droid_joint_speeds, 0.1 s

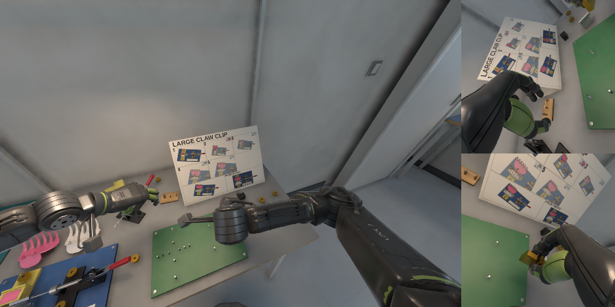R joints 63 17 -84 126 30 -112 97, 365 -6 136, -1 -1 -100, 100 -7 -1, 8, tips 15 35 124, 23 58 126, 6 58 125, -10 42 56, -22 42 51. L joints 88 85 -105 127 67 -29 -4, 420 270 160, 30 3 -95, -61 78 -16, 39, tips 15 -20 124, 24 -74 125, 6 -74 125, -10 -40 66, -21 -39 60. Torso joints 454. Base. Head -3 39. Camera 108 -2 634, 78 -4 -63, -6 -100 0

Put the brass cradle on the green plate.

[0.31, -0.76, -0.42, -0.57, 0.15, 0.38, 0.12, 1.00, 0.000, 0.000, 0.000, 0.000, 0.000, 0.000, 0.000, 0.000, 0.000, 0.000, 0.000, 0.000, 0.000, 0.000, 0.000, 0.00, 0.00, 0.00, 0.00, -0.02, 0.00, 0.01, 0.59, 0.000, 0.000, 0.000, 0.000, 0.000, 0.000, 0.000, 0.000, 0.000, 0.000, 0.000, 0.000, 0.000, 0.000, 0.000, 0.002, 0.000, 0.000, 0.00, 0.00, 0.00]
